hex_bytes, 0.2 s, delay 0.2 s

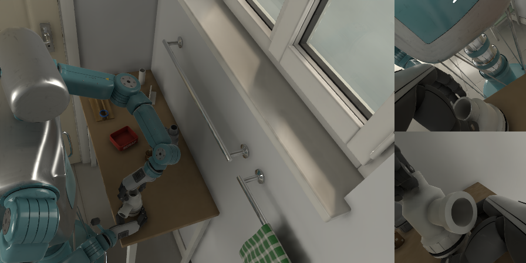R -28 1169 566, 5 31 95, 100 0 -6, 52, tips 14 12 124, 22 78 125, 3 79 125. L -32 1054 573, 1 100 1, 85 -1 52, 43, tips 15 -18 124, 22 -75 126, 4 -76 125. Base. Camera 1949, 14 76 64, 98 -19 0

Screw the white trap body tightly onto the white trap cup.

8008008008008008009EA8008008008008008008008008007F47F78007ED8063323ED800800800800800800800800800800800800
